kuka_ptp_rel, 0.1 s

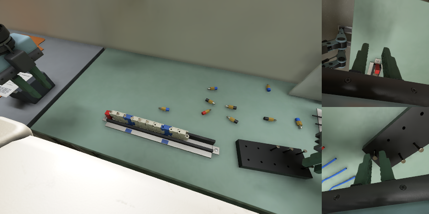R joints 110 73 -82 130 89 -92 76, 387 -324 60, 0 0 -100, 35 94 0, 16. L joints 114 89 -67 129 102 -104 -49, 340 409 156, 0 0 -100, 100 -1 0, 26. Torso joints 391. Base. Head 17 54. Camera 189 22 434, 56 17 -81, 30 -95 0

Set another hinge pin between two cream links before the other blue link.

R: GRIP(0.2)
